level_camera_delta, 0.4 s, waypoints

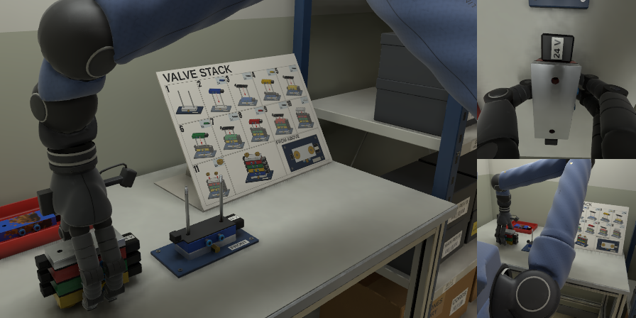R -216 395 544, 0 100 0, 61 0 -79, 51, tips 0 -36 177, 15 37 179, -15 37 178. Base. Camera 427, 0 36 93, 100 0 0

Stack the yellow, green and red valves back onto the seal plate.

R500489500500500500482t500525491i500480494m500479495 B500500500
